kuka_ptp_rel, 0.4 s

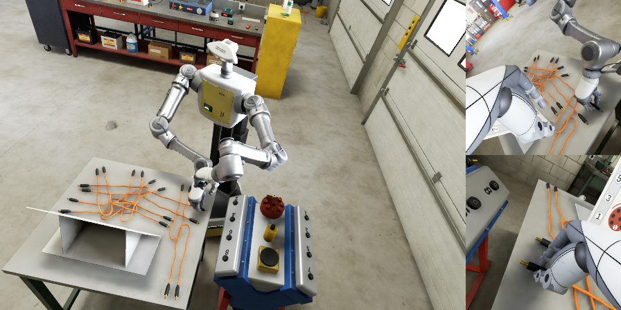R joints 69 2 -86 83 28 -70 97, 569 265 27, -4 17 -99, 98 21 -1, 0, tips 17 38 133, 18 59 134, 7 49 68, -11 47 60. L joints 68 59 -27 75 109 -105 -51, 671 355 342, -3 3 -100, -2 100 3, 15, tips 15 -29 134, 17 -72 135, 7 -47 80, -11 -44 72. Torso joints 772. Base. Camera 1291 748 1200, -67 -33 -66, -55 83 14

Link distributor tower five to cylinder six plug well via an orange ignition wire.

R: PTP_REL {A1 1.78, A2 0.81, A3 1.02, A4 2.03, A5 1.71, A6 -1.57, A7 0.03}
L: PTP_REL {A1 0.07, A2 0.00, A3 0.00, A4 -0.07, A5 0.01, A6 -0.05, A7 -0.01}
L: GRIP(14.9)
